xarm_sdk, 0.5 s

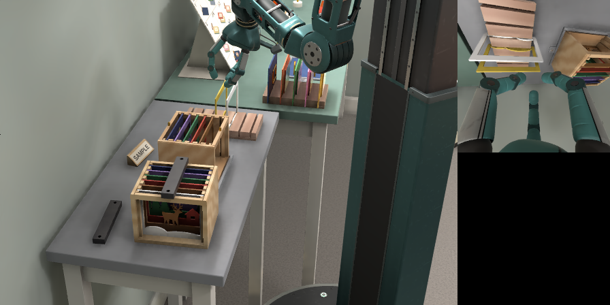R 180 -345 969, 39 -9 -91, 83 47 31, 32, tips 0 -24 152, 21 12 153, -21 12 152. Base. Camera 897 1056 1673, -40 -76 -51, -89 46 0
arm.set_servo_cartesian([179.9, -344.6, 968.9, 161.2, 14.9, 114.4])
arm.set_gripper_position(186)
arm.move_thumb(0.0, -24.4, 152.5)
arm.move_index(21.3, 12.3, 152.8)
arm.move_middle(-21.1, 12.2, 152.3)
base.move(0.0, 0.0, 0.0)

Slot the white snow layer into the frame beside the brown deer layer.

arm.set_servo_cartesian([146.2, -374.6, 971.0, 177.0, 5.4, 157.5])
arm.set_gripper_position(184)
arm.move_thumb(0.0, -24.7, 152.8)
arm.move_index(21.8, 12.4, 152.7)
arm.move_middle(-20.6, 12.5, 152.2)
